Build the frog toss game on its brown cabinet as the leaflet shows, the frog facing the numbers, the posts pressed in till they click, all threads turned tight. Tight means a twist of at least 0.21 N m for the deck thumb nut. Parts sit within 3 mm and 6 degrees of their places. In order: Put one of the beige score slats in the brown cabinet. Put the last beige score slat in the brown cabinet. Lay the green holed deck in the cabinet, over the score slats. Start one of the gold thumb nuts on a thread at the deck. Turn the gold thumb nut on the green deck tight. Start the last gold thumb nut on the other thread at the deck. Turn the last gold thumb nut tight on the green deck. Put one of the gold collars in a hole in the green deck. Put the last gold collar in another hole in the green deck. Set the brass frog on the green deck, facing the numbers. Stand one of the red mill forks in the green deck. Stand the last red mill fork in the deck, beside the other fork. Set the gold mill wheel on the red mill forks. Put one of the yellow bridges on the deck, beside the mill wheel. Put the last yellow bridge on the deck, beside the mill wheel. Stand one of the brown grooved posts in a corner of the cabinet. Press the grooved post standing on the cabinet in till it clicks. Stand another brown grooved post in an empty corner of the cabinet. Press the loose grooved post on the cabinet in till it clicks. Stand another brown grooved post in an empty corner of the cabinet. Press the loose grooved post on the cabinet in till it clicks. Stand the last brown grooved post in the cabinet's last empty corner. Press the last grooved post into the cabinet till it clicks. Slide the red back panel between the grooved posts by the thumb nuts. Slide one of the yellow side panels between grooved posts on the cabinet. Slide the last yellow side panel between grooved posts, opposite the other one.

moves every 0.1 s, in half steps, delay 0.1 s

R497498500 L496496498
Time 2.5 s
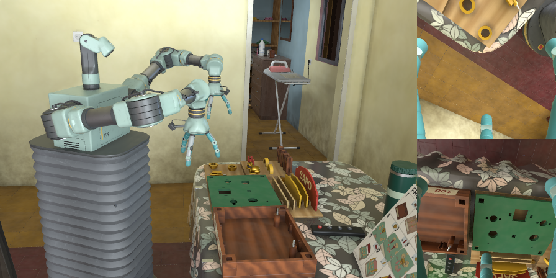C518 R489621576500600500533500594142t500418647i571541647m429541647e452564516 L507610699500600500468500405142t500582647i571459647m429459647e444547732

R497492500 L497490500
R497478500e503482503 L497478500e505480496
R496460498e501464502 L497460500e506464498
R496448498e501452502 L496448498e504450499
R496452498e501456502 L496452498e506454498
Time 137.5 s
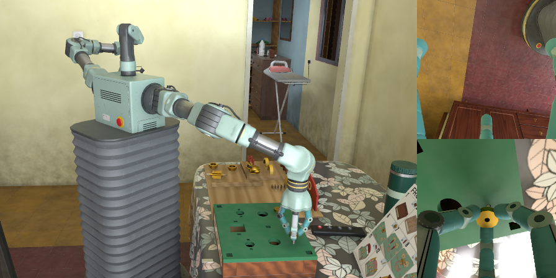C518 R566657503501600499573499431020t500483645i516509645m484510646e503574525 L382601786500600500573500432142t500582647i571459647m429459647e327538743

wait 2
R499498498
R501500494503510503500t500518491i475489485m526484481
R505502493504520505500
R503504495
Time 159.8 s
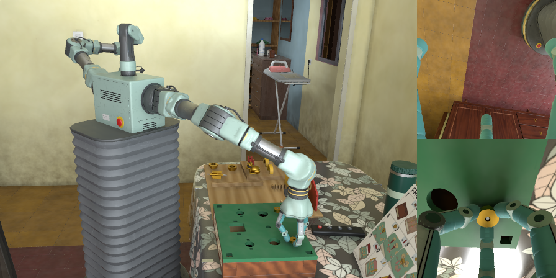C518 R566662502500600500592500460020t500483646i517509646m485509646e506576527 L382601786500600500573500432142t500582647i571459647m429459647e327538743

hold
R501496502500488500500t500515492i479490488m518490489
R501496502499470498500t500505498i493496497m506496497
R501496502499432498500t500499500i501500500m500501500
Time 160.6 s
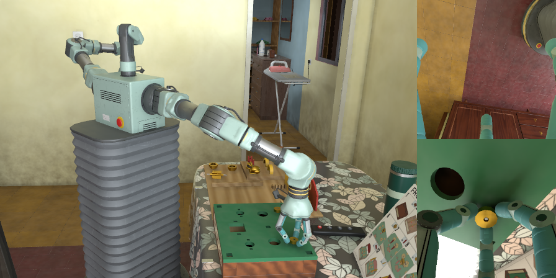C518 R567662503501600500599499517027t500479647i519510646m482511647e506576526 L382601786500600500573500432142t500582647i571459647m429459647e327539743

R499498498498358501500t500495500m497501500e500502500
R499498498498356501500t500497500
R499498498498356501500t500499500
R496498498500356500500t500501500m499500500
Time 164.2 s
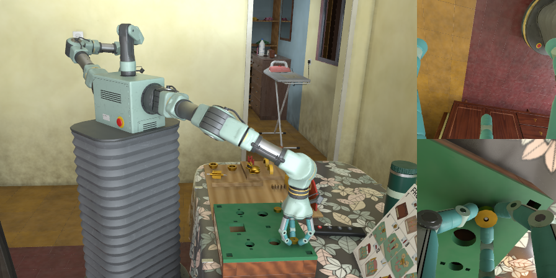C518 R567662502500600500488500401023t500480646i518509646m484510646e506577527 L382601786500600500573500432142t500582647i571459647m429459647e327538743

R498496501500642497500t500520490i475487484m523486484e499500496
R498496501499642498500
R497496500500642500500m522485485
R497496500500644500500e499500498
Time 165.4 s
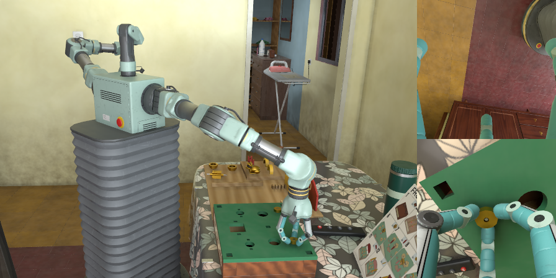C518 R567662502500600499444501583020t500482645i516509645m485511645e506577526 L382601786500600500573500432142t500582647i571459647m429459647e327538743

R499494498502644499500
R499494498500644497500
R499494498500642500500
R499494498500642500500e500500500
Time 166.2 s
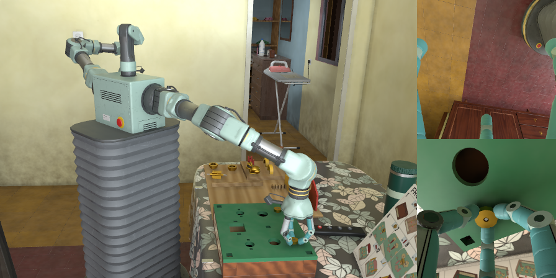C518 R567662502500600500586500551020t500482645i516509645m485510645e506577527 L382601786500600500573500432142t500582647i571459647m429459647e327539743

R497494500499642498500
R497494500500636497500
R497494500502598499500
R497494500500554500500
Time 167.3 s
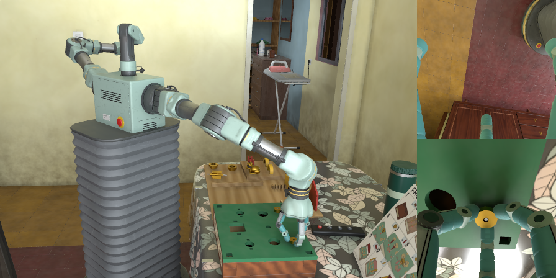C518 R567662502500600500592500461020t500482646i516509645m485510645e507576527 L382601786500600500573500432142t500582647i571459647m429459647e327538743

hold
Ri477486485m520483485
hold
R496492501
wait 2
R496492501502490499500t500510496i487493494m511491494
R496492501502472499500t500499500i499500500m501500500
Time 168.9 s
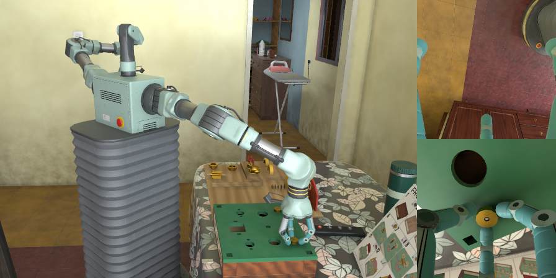C518 R566662502501600500571500571029t500477646i519511646m481512645e506576526 L382601786500600500573500432142t500582647i571459647m429459647e327538743

R497496500500358500500
R497498500500358500500i501501501
R497498500500358500500t500499500i501501500
R498498501500356500500t500499500m499500500e499504498
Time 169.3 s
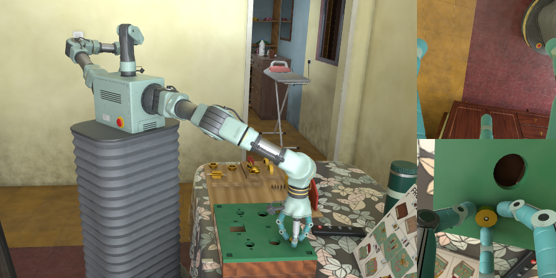C518 R566662502500600500507500600031t500476647i521512647m480512646e506576526 L382601786500600500573500432142t500582647i571459647m429459647e327538743

R497498500500356500500
R497496500500358500500t500499500
R497496497499358498500
R499496498499358498500
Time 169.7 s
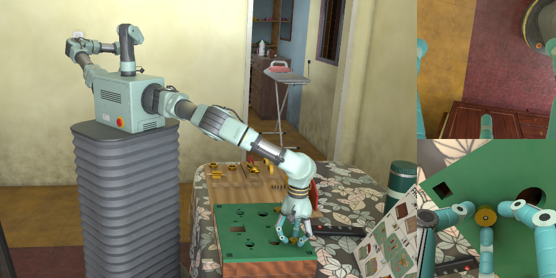C518 R566662502500600500432500574033t500475647i521512646m479512646e506576526 L382601786500600500573500432142t500582647i571459647m429459647e327538743

R499498498499358498500e497504497
R498498501498358501500
R498498501498358501500
R497498500498358501500
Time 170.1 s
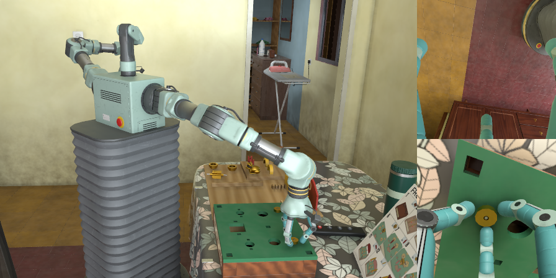C518 R567662502501600500400501502034t500475647i521512646m479512646e505576526 L382601786500600500573500432142t500582647i571459647m429459647e327538743

R497496500500358500500e499500498
R497496500500358500500
R497496500500358500500
R497498500500358500500e497504497
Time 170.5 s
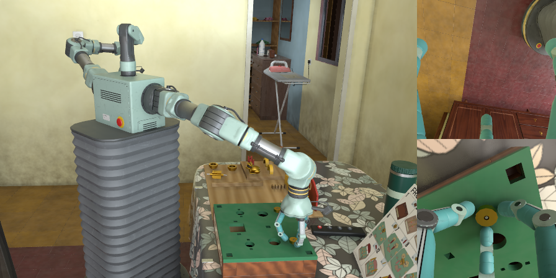C518 R567662502500600500430500429034t500475647i521512646m479512646e506576526 L382601786500600500573500432142t500582647i571459647m429459647e327538743

R499498498500356500500
R499498498500356500500
R499498498500358500500
R497498500500366500500
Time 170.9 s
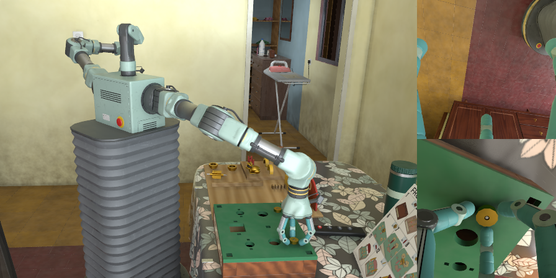C518 R567662502500600500504500400034t500475647i521512646m479512646e505577526 L382601786500600500573500432142t500582647i571459647m429459647e327538743

R497496500500404500500e499502498
R497496500500446500500
hold
hold
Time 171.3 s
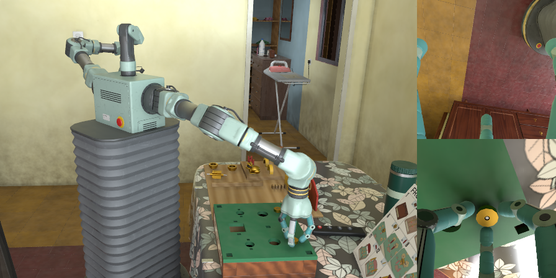C518 R566662502500600500560500420034t500475647i521512646m479512646e505577526 L382601786500600500573500432142t500582647i571459647m429459647e327538743

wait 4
R499500498
hold
hold
hold
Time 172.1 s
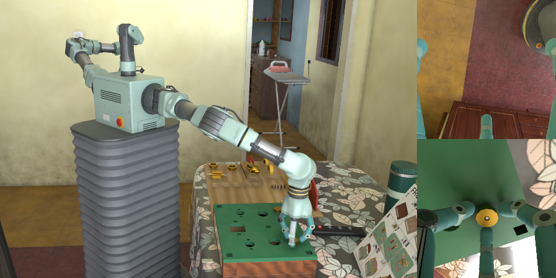C518 R567662502500600500562500422034t500475647i521512646m479512646e506577526 L382601786500600500573500432142t500582647i571459647m429459647e327538743

hold
R498498501500512500500t500508500i493496500m506496500
R498498501500528500500t500503499i497499499m502498499
R498498501500566500500t500509496i488494495m511493495
R499498498500602500500t500501500i500500501m504498500
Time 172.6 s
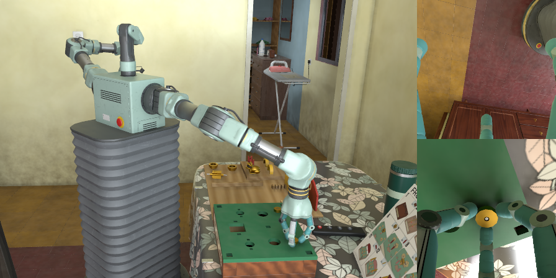C518 R567662502500600500558500418026t500479647i518510646m482510646e506577526 L382601786500600500573500432142t500582647i571459647m429459647e327538743

R499498498500628500500t500501500i498499500m501499500e502500499
R497498500500638500500t500507498i489495496m509494496
R497498500500642500500t500515493i479489488m518489489
R497498500500642500500t500520489i475486483m523485484e499500498
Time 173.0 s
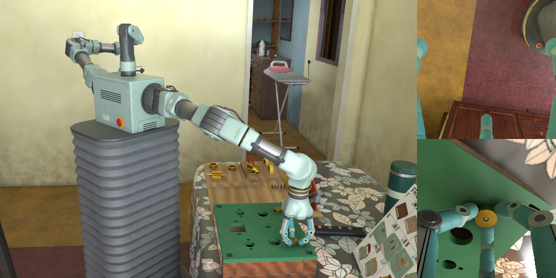C518 R567662502500600500498500400023t500480646i517509646m484511646e506577527 L382601786500600500573500432142t500582647i571459647m429459647e327538743

R498496501500642500500t500519490
R498496501502642499500i477487485m521485486
R498496501502644499500i478487485m520484486e499500498
R498496501500644500500
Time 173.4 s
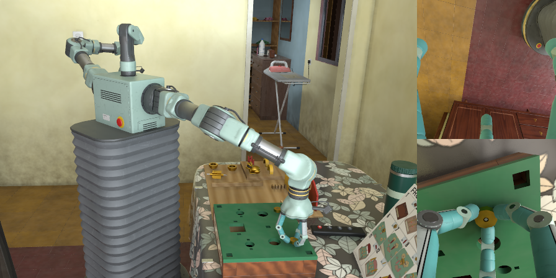C518 R567662502500600500426500432020t500482645i515509645m485511645e506577527 L382601786500600500573500432142t500582647i571459647m429459647e327538743

R498496501500644500500
R500496500500642500500e499500498
R500496500500642500500
R499496498500642500500
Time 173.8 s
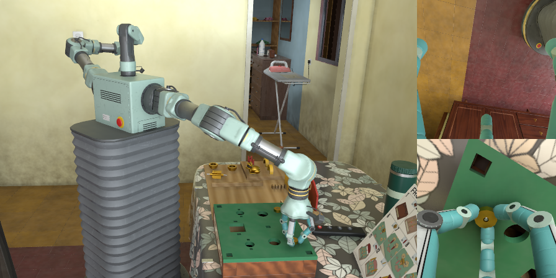C518 R567662502500600500400500508020t500482645i515509645m485510645e506576527 L382601786500600500573500432142t500582647i571459647m429459647e327538743

R499496498500642500500
R499496498500642500500e499500498
R499496498500642500500i478486485m520483485
R499494498500644500500
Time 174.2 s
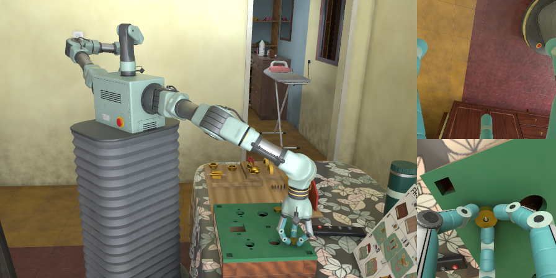C518 R567662502500600500437500577020t500482645i515509645m485510645e507576527 L382601786500600500573500432142t500582647i571459647m429459647e327538743

R499494498500644500500
R499494498500644500500e499500498
R499496498500642500500
R499494498500642500500
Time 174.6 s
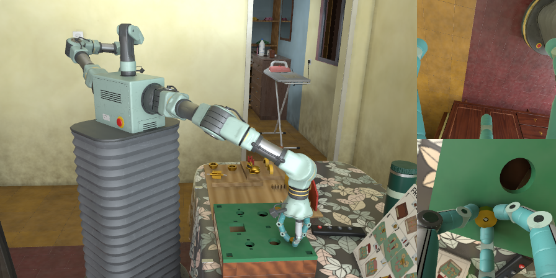C518 R567662503500600500513500599020t500481645i515509645m485510645e507576527 L382601786500600500573500432142t500582647i571459647m429459647e327538743

R497494497500642500500m519483486
R497494497500644500500e500498500
R496494498499644498500
R496494498499644498500
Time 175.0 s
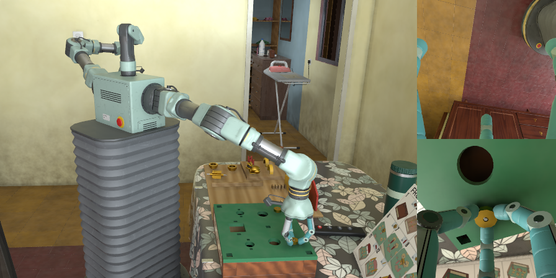C518 R567662502500600500581500559020t500481645i515509645m485510645e507576527 L382601786500600500573500432142t500582647i571459647m429459647e327538743

R496494498500642500500
R496494498502636499500t500517492i481488488m516483488e502500499
R497494500502598499500t500519490i478487485m518481486
Ri476489485m516479486
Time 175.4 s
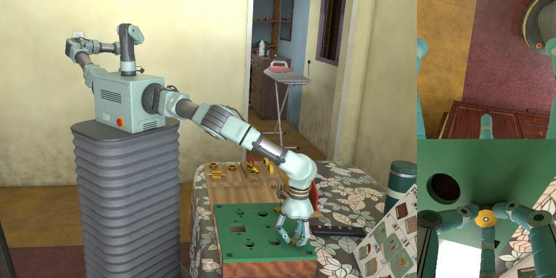C518 R567662502500600500599500483020t500481646i517507645m486511645e507576527 L382601786500600500573500432142t500582647i571459647m429459647e327538743

R498496501500486500500
Ri473492485m514478487
R497496503
hold
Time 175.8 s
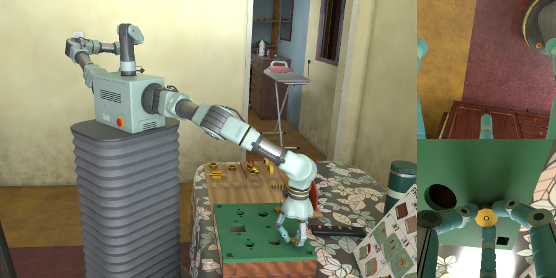C518 R567662502500600500596500471021t500481646i518506645m487511645e507576527 L382601786500600500573500432142t500582647i571459647m429459647e327538743

Ri475491485m514478486
R497496500500498500500t500514493i482493490m512484490
R496494501500488500500t500504498i494498498m503495498
R494494502500468500500t500499500i501500500m500501500
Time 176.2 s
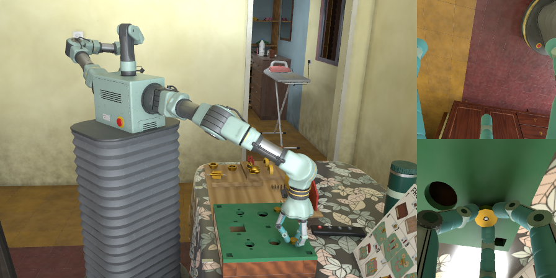C518 R567662502500600500597500475021t500481646i517507645m486511645e507576527 L382601786500600500573500432142t500582647i571459647m429459647e327538743

R494494502500430500500t500498500i502501500m498501500
R496496501502394499500t500497500i503501500m498501500
R496496501500368500500
R497496500500358500500t500499500e496504498
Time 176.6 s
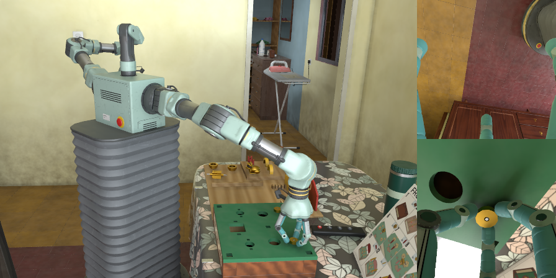C518 R567662502500600500600500507026t500479646i519509646m483512646e507575527 L382601786500600500573500432142t500582647i571459647m429459647e327538743

R498496501499354498500m500500499
R500498500500352500500
R499498498500352500500
R497498500500364500500
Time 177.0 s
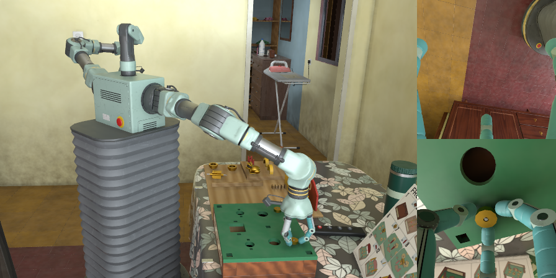C518 R567662502500600500563500577028t500478646i521509646m483513645e506576527 L382601786500600500573500432142t500582647i571459647m429459647e327538743

R497496500500404500500e495506497
Rm501500500
hold
Rt500499500i500501500m499500501
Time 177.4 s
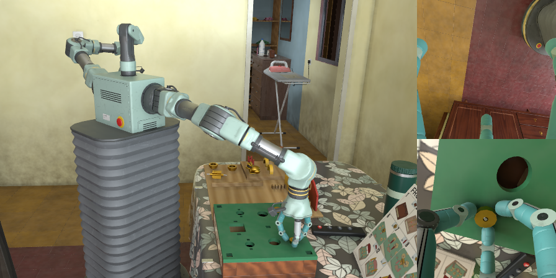C518 R566662502500600500507500600028t500478646i521509646m483513645e506576526 L382601786500600500573500432142t500582647i571459647m429459647e327538743

Ri501502500m498500501
Rt500499501i499502501m497499502
Rt500503501i496500501m501497501
R499500498t500504501m502497501
Rt500505500i495498500m504497500
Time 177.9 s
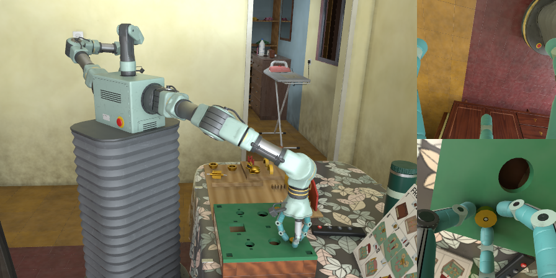C518 R566662502500600500505500600030t500477647i520511647m481512647e506577526 L382601786500600500573500432142t500582647i571459647m429459647e327538743

Rt500505500i495497500m501499500
Rt500504498i494496497m506496497
Rt500511495i485491492m515491492
Rt500518490i478487485m523486485
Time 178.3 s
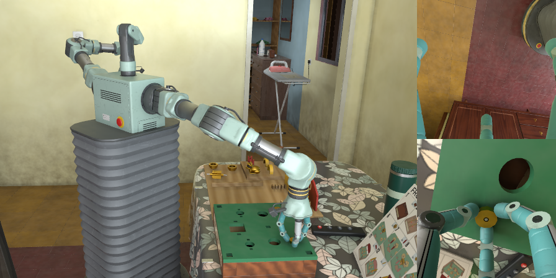C518 R566662502500600500506500600023t500481647i516510647m482511647e506577527 L382601786500600500573500432142t500582647i571459647m429459647e327538743

Rt500519490i477486485m524486485
R497496500500502500500t500520489i476485483m524485484
R497496500500514500500i475485483m524484484
R497496500500528500500
R497496500499538498500m524484483
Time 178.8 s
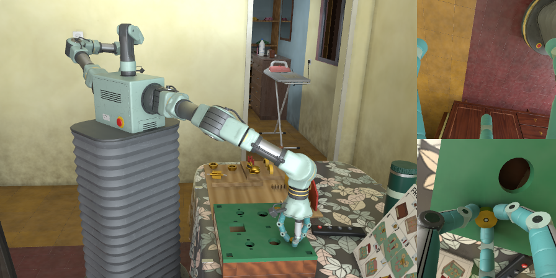C518 R567662502500600500507500600020t500482646i515509646m484511646e506577527 L382601786500600500573500432142t500582647i571459647m429459647e327538743

R497496500499542498500
R497496500500542500500m522482484
R497496500502544499500
R497496500502544499500i472489483m519479485
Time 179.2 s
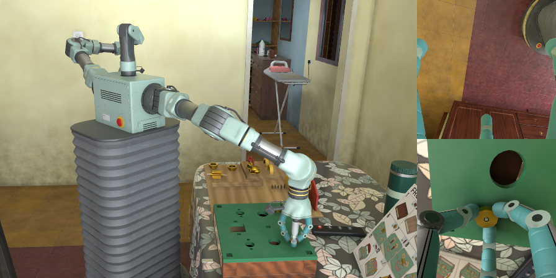C518 R567662502500600500529500596020t500482646i517507646m487513645e506576527 L382601786500600500573500432142t500582647i571459647m429459647e327538743

R496496501500542500500
R496496501500534500500i470493482m516477485
R496496501500526500500
R497496500502520499500i470495483m517474484
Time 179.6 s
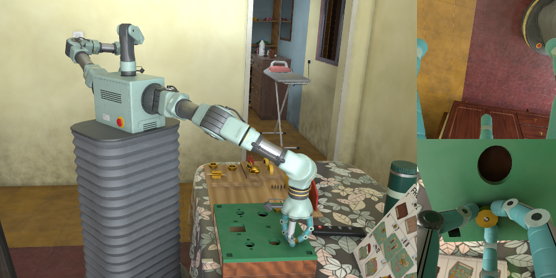C518 R567662502500600500551500586020t500481646i517504645m488514646e506576527 L382601786500600500573500432142t500582647i571459647m429459647e327538743

R499496498500516500500t500521489i472497485m517473484
R500496497500516500500i473498485m517472483
R500496497500516500500i472499485m517471483
R500496497500524500500
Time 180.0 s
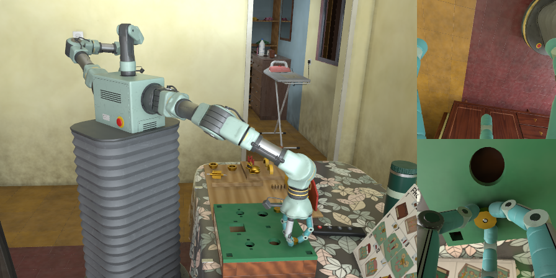C518 R566662503500600500558500581020t500482646i516503645m487514646e507576527 L382601786500600500573500432142t500582647i571459647m429459647e327538743

R499496498500532500500
R499496498500530500500i470500485
R499496498500526500500
R499496498500518500500t501520489i470502485
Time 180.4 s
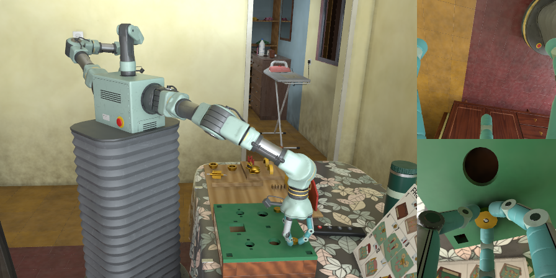C518 R566662502500600500570500571019t500483646i516503645m484511646e507576527 L382601786500600500573500432142t500582647i571459647m429459647e327538743

R499496498500516500500t501520489i470503484m519474482
R497498500500496500500
Rt501519489i469505484m518472482
hold
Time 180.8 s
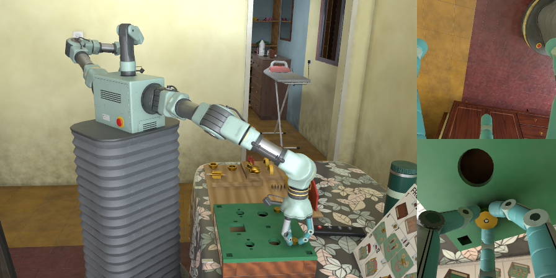C518 R566662502500600500574500567019t500483646i516503645m484512646e507575527 L382601786500600500573500432142t500582647i571459647m429459647e327538743

hold
Rt501519490i470505485m519472482
Rt501512495i481501492m515483490
R502496499t500502499i497500499m502497499
Rt500499500i501500500m499500500
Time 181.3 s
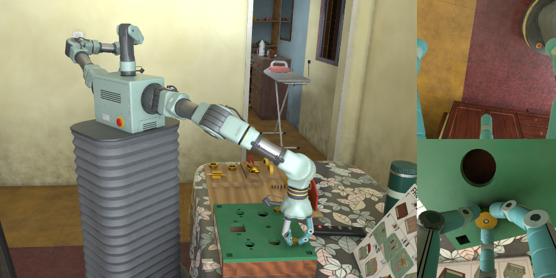C518 R566662503500600500571500570020t500483646i516504645m483512646e507575527 L382601786500600500573500432142t500582647i571459647m429459647e327538743

R500496500t500498500i502502500m498501500
R499494498t500497500i502503500m496501500
R497492500t500494500i505506500m494502500
R497484500t500483500i514513500m487506500
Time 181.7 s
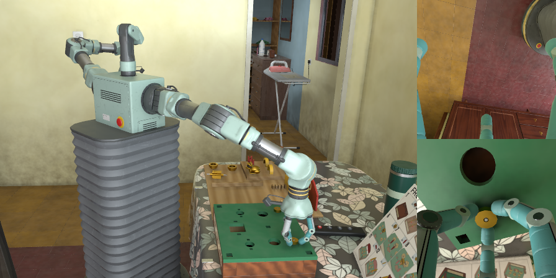C518 R567662502500600500572500570027t500479646i519505646m481513647e507575527 L382601786500600500573500432142t500582647i571459647m429459647e327538743

R497466503i514513500
R494454518500496500500i510509501m491504500
R488454558500484500500i504504501
R479464602500470500500e458458480
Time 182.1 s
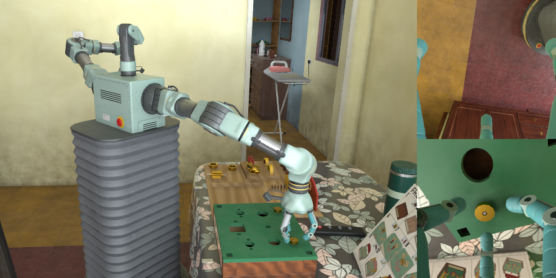C518 R566656505500600500570500571058t500463646i532518647m469518647e504571526 L382601786500600500573500432142t500582647i571459647m429459647e327538743

R474480639500460500500
R471492655502456499500
R470502663502456499500
R470506663502454499500
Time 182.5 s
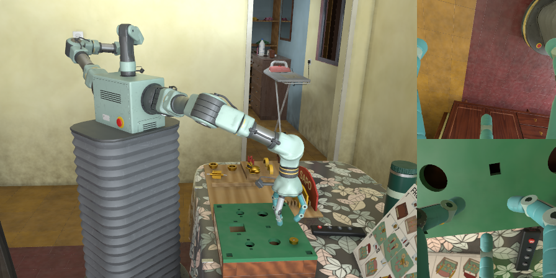C518 R562654529500600499552501586058t500463646i533518647m468519647e499565523 L382601786500600500573500432142t500582647i571459647m429459647e327538743

R471510665501454502500e518496509
R471510665501454502500e534506516
R468512664501454502500e542512520
R470512663503454500500e554518529
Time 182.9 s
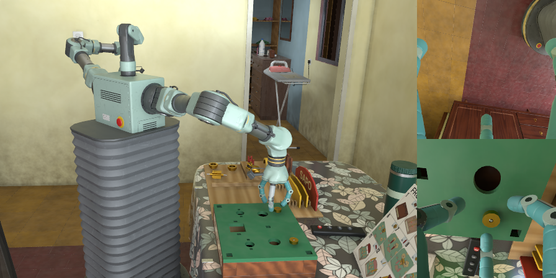C518 R557656556500600499527501596058t500463646i533518647m468519647e503565526 L382601786500600500573500432142t500582647i571459647m429459647e327538743

R470512663503454500500e566526537
R470512663503454500500e576534547
R470512663500454500500e581542553
R470512663500454500500
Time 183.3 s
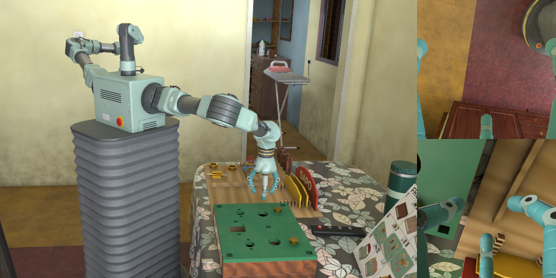C518 R552659583500600500501500600058t500463646i533518647m468519647e514569532 L382601786500600500573500432142t500582647i571459647m429459647e327538743

R470512663500454500500
R470510663502454499500
R470512663502454499500
R471512662502454499500
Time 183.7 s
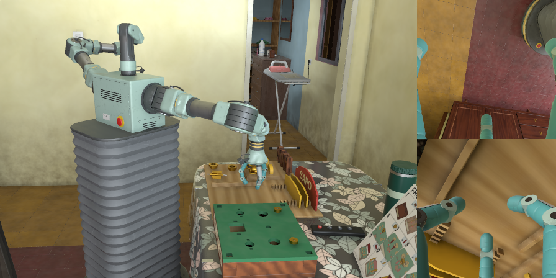C518 R548661607500600500478500598058t500463646i533518647m468519647e526576542 L382601786500600500573500432142t500582647i571459647m429459647e327538743

R471512662501454502500
R471510662501454502500
R470510663500456500500
R470512663502454499500
